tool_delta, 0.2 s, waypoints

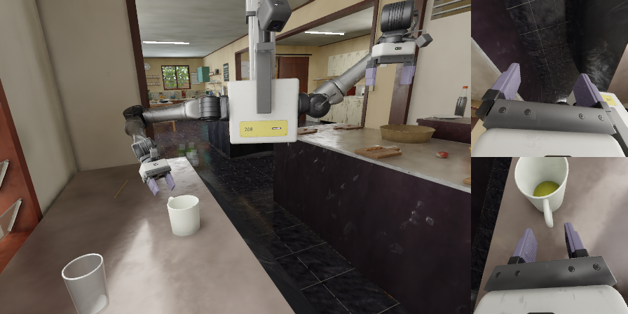R -269 336 775, 48 71 -52, -73 0 -68, 50. L 464 1 749, 0 100 0, -100 0 4, 94. Base. Camera 445, -1 29 96, 100 4 0

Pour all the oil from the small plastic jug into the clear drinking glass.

R499498533500500500482 L500500500 B500500500
